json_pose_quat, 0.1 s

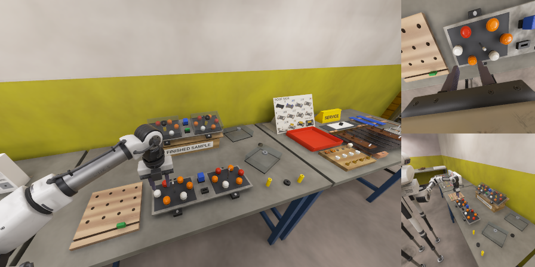R 621 25 137, 0 0 -100, -1 -100 0, 42. Base. Camera 256 -26 582, 81 -25 -53, -29 -96 0
{"arm": {"position": [0.621, 0.025, 0.137], "rotation": [0.001, 1.000, -0.003, 0.000], "gripper": 0.042}, "base": [0.000, 0.000, 0.000]}

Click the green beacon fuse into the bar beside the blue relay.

{"arm": {"position": [0.606, 0.078, 0.133], "rotation": [-0.002, 1.000, -0.003, 0.000]}}
